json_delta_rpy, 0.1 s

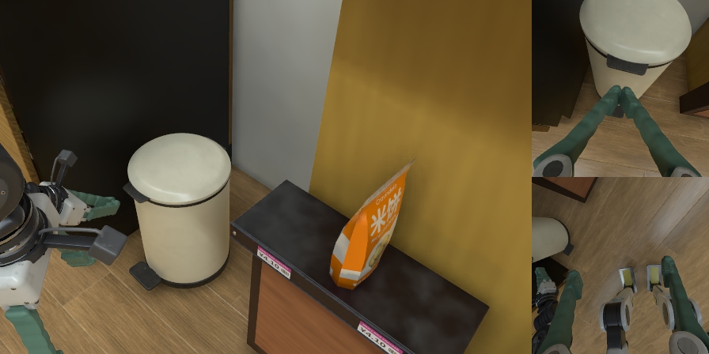R 350 34 643, 9 10 -99, 0 -100 -10, 124. L 282 460 360, 49 56 -67, 75 -66 0, 0. Camera 527 -262 1142, 9 72 -69, 100 -7 6

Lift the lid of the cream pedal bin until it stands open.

{"right": {"position": {"x": -0.1, "y": 0.5, "z": -10.4}}, "left": {"position": {"x": 0.9, "y": 0.4, "z": -10.0}}}
